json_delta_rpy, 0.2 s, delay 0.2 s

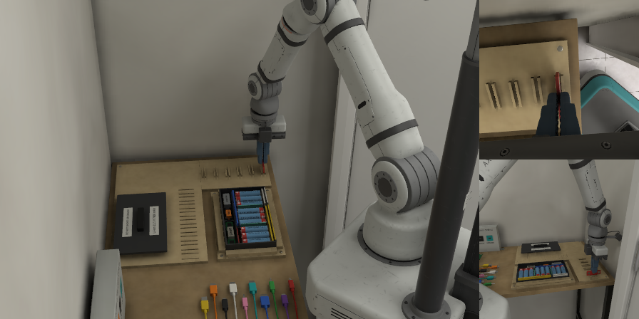R 536 -176 43, 0 0 -100, -73 -68 0, 3. Base. Camera -361 1096 1102, 50 -65 -56, -79 -61 0

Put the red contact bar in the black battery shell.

{"arm": {"position": {"x": -20.0, "y": 40.4, "z": 7.1}, "grip": 0.00}}
